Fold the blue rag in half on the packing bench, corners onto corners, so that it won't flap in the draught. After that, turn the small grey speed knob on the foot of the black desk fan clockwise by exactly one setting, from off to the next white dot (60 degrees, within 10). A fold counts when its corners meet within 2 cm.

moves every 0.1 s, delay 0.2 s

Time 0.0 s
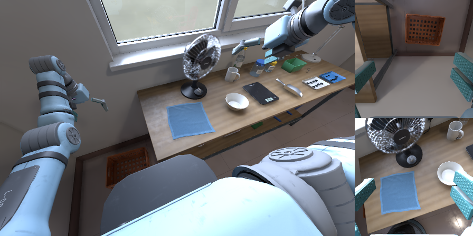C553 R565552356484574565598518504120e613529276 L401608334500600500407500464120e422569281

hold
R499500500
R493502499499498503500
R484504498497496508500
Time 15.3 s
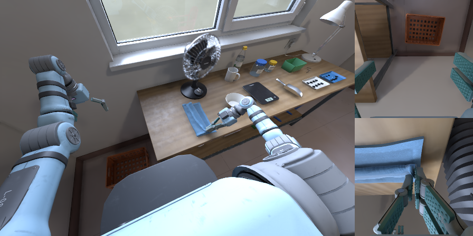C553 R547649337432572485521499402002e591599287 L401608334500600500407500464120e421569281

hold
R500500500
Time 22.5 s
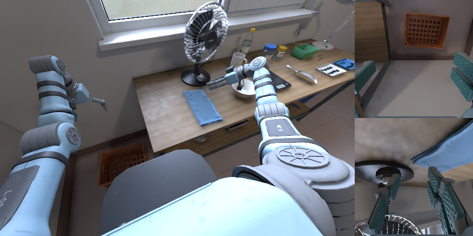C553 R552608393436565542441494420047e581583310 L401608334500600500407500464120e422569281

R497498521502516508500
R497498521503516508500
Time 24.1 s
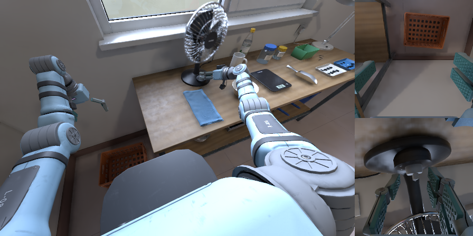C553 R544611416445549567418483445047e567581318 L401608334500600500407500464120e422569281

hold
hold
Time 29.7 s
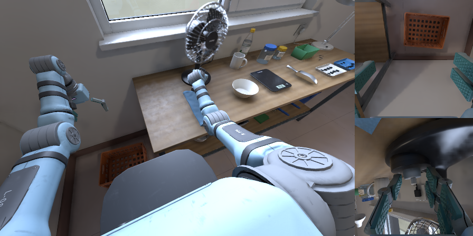C553 R540612414532549581412483545042e537597310 L401608334500600500407500464120e422569281

R504489472493493497500
R511489472491490496500
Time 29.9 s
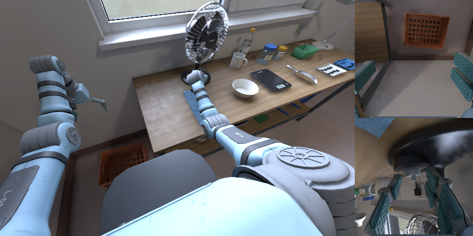C553 R538610409531550581412484544042e538601307 L401608334500600500407500464120e422569281

R516489473490488496500
R517488473489487496500
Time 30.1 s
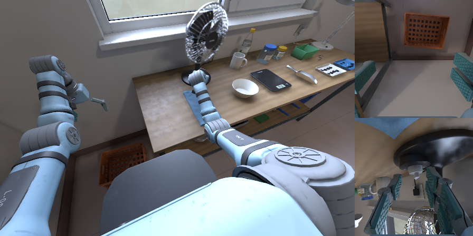C553 R539608403527554580409488539042e543603305 L401608334500600500407500464120e422569281

R516488474489488496500
R512491478491491496500
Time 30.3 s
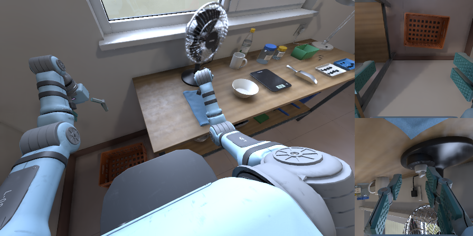C553 R542605397521559578405493531042e550604305 L401608334500600500407500464120e421569281

R509493484493493497500 L500500500
R505497492
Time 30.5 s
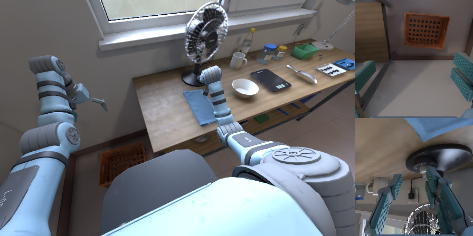C553 R545603392516564575403498523042e556603305 L401608334500600500407500464120e421569281

R502499498498499500500
hold
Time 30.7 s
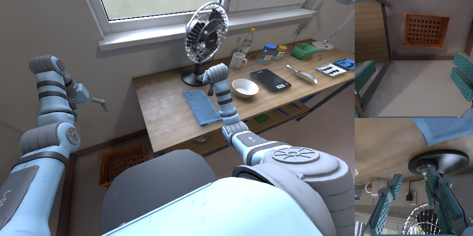C553 R547601389514566574402500518042e558602305 L401608334500600500407500464120e422569281

hold
hold
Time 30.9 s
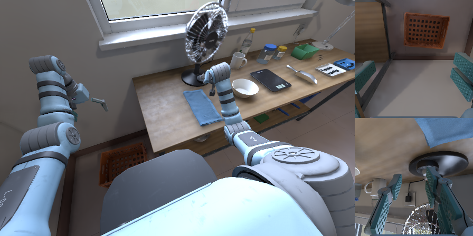C553 R547602389514567573402500518042e559602305 L401608334500600500407500464120e422569281

hold
hold
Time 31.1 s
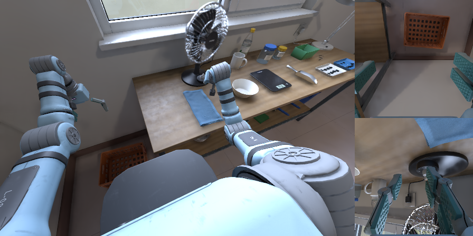C553 R547602389514567573402500518042e559602305 L401608334500600500407500464120e422569281

hold
hold
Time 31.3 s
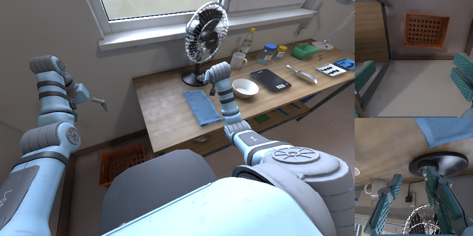C553 R547602389514567573402500518042e559602305 L401608334500600500407500464120e422569281

hold
hold
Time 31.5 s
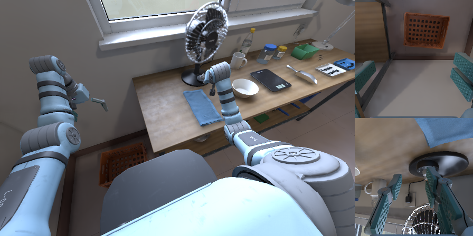C553 R547602389514567573402500518042e559602305 L401608334500600500407500464120e422569281

hold
hold
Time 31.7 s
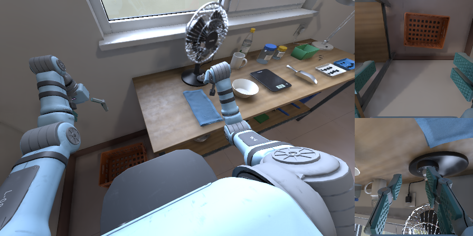C553 R547602389514567573402500518042e558602305 L401608334500600500407500464120e422569281

hold
hold
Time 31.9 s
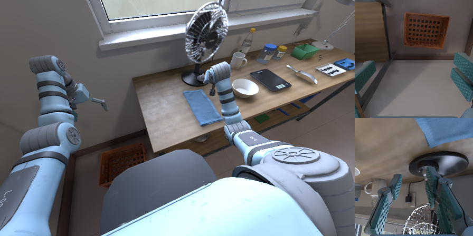C553 R547602389514567573402500518042e558602305 L401608334500600500407500464120e422569281

hold
hold
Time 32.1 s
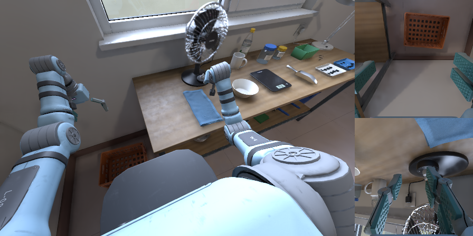C553 R547602389514567573402500518042e558602305 L401608334500600500407500464120e422569281

hold
hold
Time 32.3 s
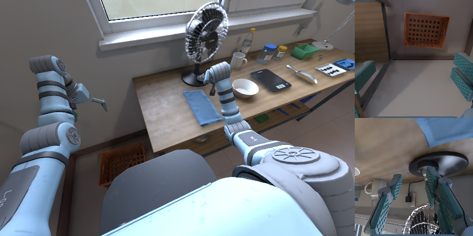C553 R547602389514567573402500518042e559602305 L401608334500600500407500464120e422569281

hold
hold
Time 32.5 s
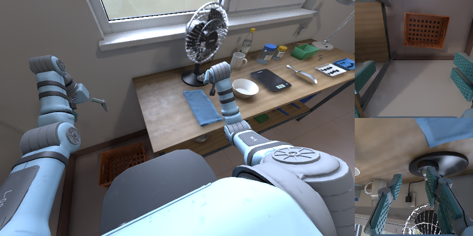C553 R547602389514567573402500518042e559602305 L401608334500600500407500464120e422569281

hold
hold
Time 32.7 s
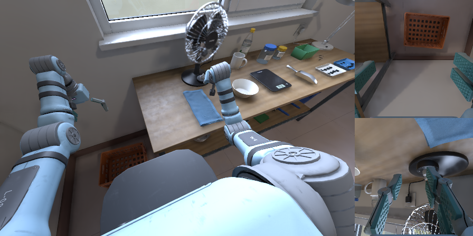C553 R547602389514567573402500518042e559602305 L401608334500600500407500464120e422569281

hold
hold
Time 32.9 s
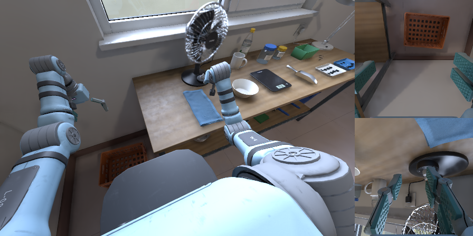C553 R547602389514567573402500518042e559602305 L401608334500600500407500464120e422569281

hold
hold
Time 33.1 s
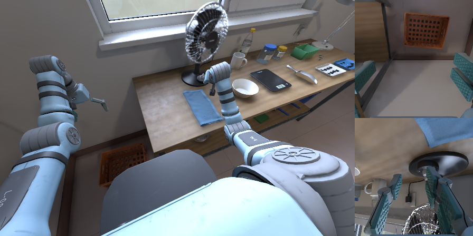C553 R547602389514567573402500518042e559602305 L401608334500600500407500464120e422569281

hold
hold
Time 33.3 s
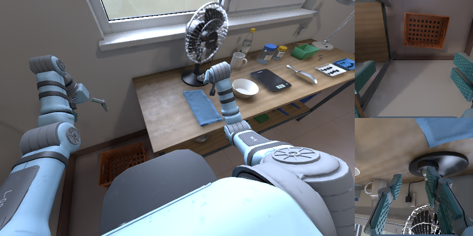C553 R547602389514567573402500518042e559602305 L401608334500600500407500464120e422569281

hold
hold
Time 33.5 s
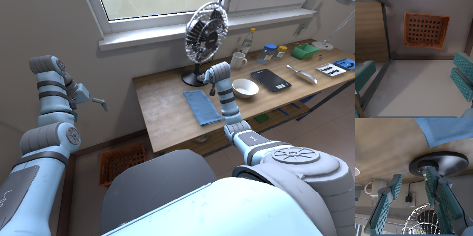C553 R547602389514567573402500518042e559602305 L401608334500600500407500464120e422569281

hold
hold
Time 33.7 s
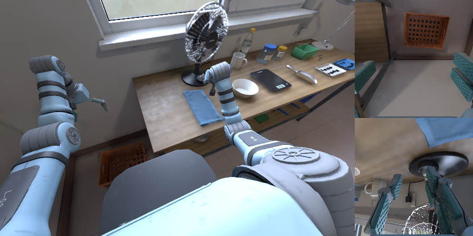C553 R547602389514567573402500518042e559602305 L401608334500600500407500464120e422569281

hold
hold
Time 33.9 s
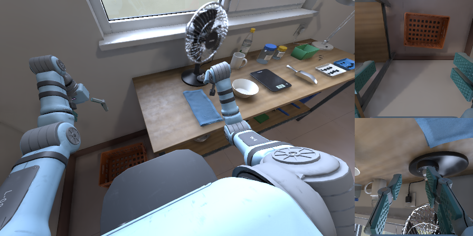C553 R547602389514567573402500518042e559602305 L401608334500600500407500464120e422569281

hold
hold
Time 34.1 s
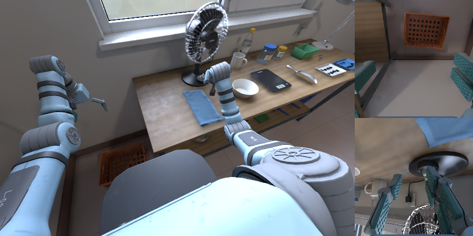C553 R547602389514567573402500518042e559602305 L401608334500600500407500464120e422569281

hold
hold
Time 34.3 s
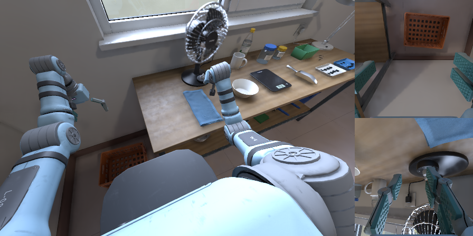C553 R547602389514567573402500518042e559602305 L401608334500600500407500464120e422569281

hold
hold
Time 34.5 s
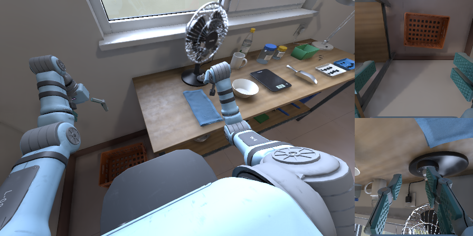C553 R547602389514567573402500518042e559602305 L401608334500600500407500464120e422569281

hold
hold
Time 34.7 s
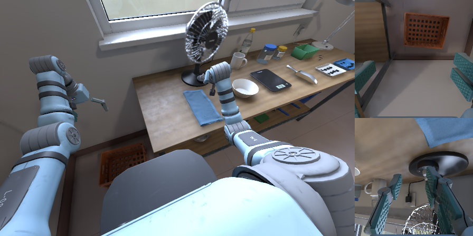C553 R547602389514567573402500518042e559602305 L401608334500600500407500464120e422569281

hold
hold
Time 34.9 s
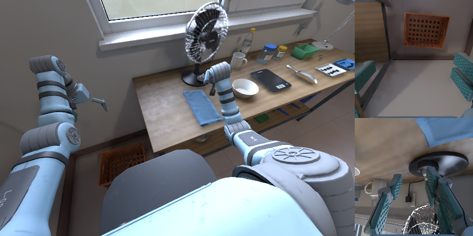C553 R547602389514567573402500518042e559602305 L401608334500600500407500464120e422569281

hold
hold
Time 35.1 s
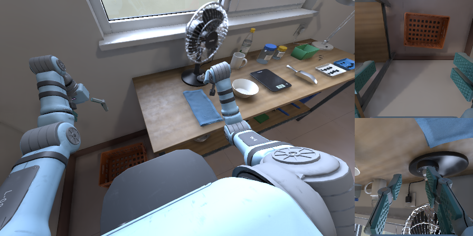C553 R547602389514567573402500518042e559602305 L401608334500600500407500464120e422569281

hold
hold
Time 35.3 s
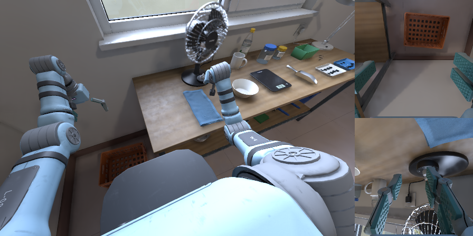C553 R547602389514567573402500518042e559602305 L401608334500600500407500464120e422569281

hold
hold
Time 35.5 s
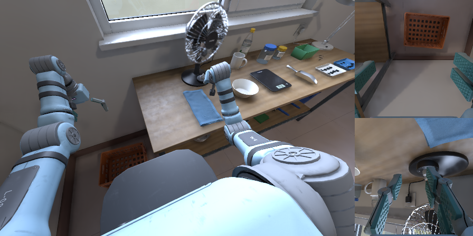C553 R547602389514567573402500518042e559602305 L401608334500600500407500464120e422569281

hold
hold
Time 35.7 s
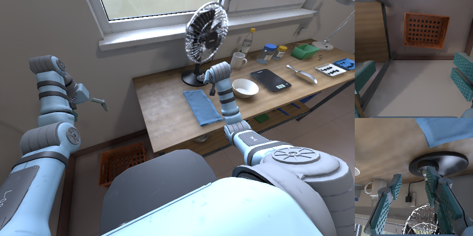C553 R547602389514567573402500518042e559602305 L401608334500600500407500464120e422569281

hold
hold
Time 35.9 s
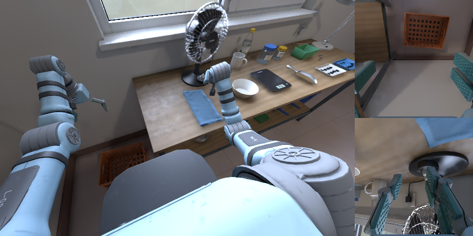C553 R547602389514567573402500518042e559602305 L401608334500600500407500464120e422569281

hold
hold
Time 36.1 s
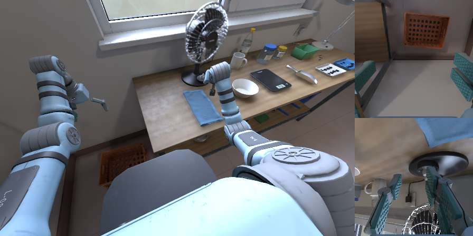C553 R547602389514567573402500518042e559602305 L401608334500600500407500464120e422569281

hold
hold
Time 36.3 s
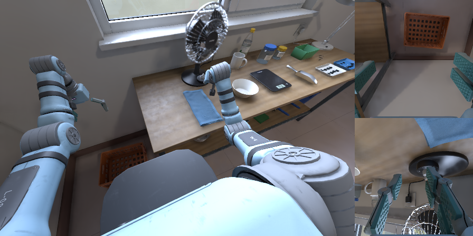C553 R547602389514567573402500518042e559602305 L401608334500600500407500464120e422569281

hold
hold
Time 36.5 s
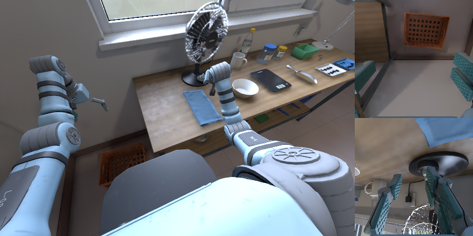C553 R547602389514567573402500518042e559602305 L401608334500600500407500464120e422569281

hold
hold
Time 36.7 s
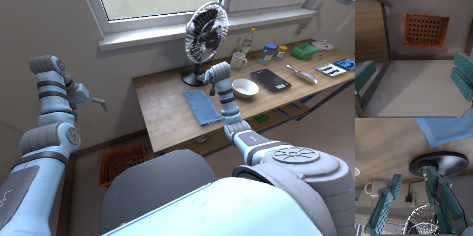C553 R547602389514567573402500518042e559602305 L401608334500600500407500464120e422569281

hold
hold
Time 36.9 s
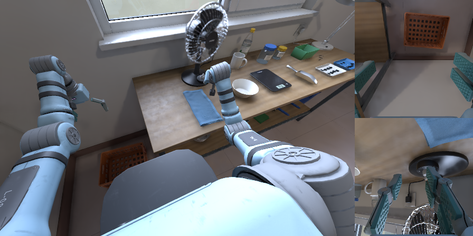C553 R547602389514567573402500518042e559602305 L401608334500600500407500464120e422569281

hold
hold
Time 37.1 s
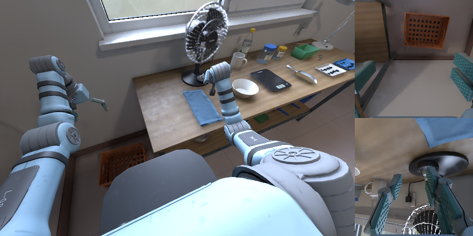C553 R547602389514567573402500518042e559602305 L401608334500600500407500464120e422569281

hold
hold
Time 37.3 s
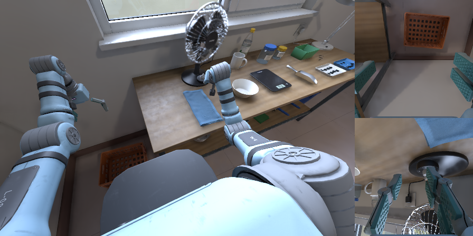C553 R547602389514567573402500518042e559602305 L401608334500600500407500464120e422569281

hold
hold
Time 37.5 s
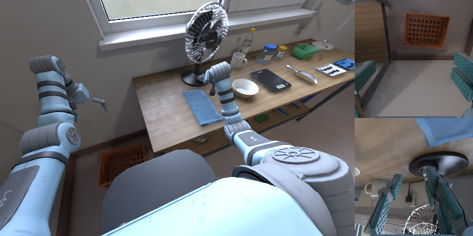C553 R547602389514567573402500518042e559602305 L401608334500600500407500464120e422569281

hold
hold
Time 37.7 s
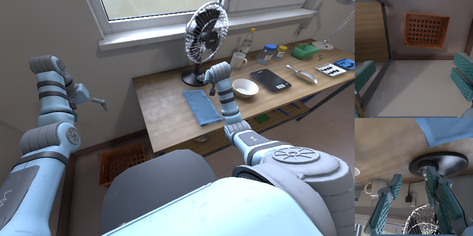C553 R547602389514567573402500518042e559602305 L401608334500600500407500464120e422569281

hold
hold
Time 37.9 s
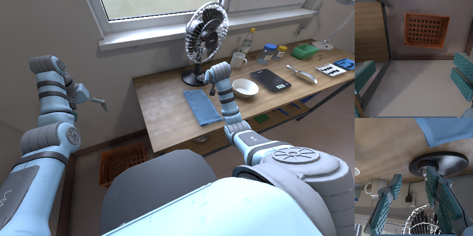C553 R547602389514567573402500518042e559602305 L401608334500600500407500464120e422569281

hold
hold
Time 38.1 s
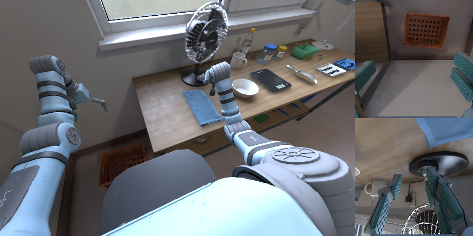C553 R547602389514567573402500518042e559602305 L401608334500600500407500464120e422569281

hold
hold
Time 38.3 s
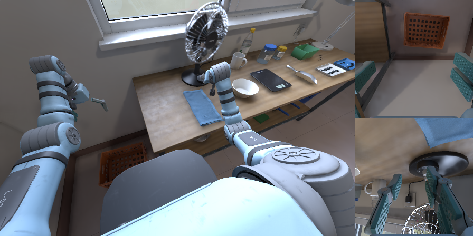C553 R547602389514567573402500518042e559602305 L401608334500600500407500464120e422569281

hold
hold
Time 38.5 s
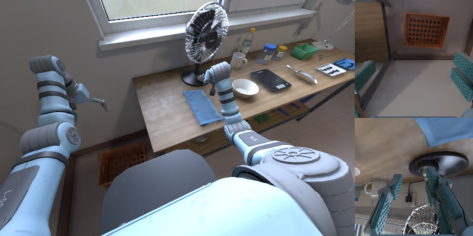C553 R547602389514567573402500518042e559602305 L401608334500600500407500464120e422569281

hold
hold
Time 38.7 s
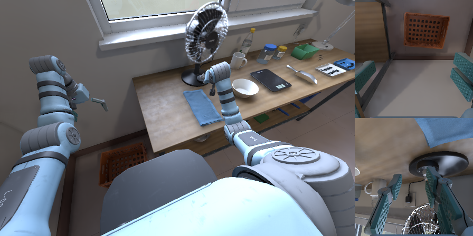C553 R547602389514567573402500518042e559602305 L401608334500600500407500464120e422569281

hold
hold
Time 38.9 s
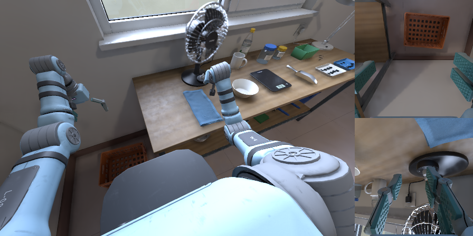C553 R547602389514567573402500518042e559602305 L401608334500600500407500464120e422569281

hold
hold
